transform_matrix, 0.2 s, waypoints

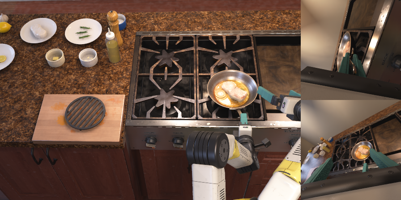R 312 -378 1307, 80 -34 -50, -55 -76 -35, 110. L 435 -414 993, 62 -73 -30, -25 19 -95, 10. Camera -53 411 2348, 49 -36 -80, -66 -75 -7
right matrix: 0.259 -0.547 0.796 0.312 -0.552 -0.760 -0.342 -0.378 0.793 -0.351 -0.498 1.307; gripper: 0.110
left matrix: -0.747 -0.251 0.616 0.435 -0.662 0.186 -0.726 -0.414 0.067 -0.950 -0.305 0.993; gripper: 0.010

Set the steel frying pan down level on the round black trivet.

right matrix: 0.258 -0.546 0.797 0.312 -0.552 -0.760 -0.343 -0.378 0.793 -0.351 -0.497 1.307
left matrix: -0.747 -0.248 0.617 0.435 -0.662 0.183 -0.727 -0.414 0.067 -0.951 -0.301 0.994; gripper: 0.000
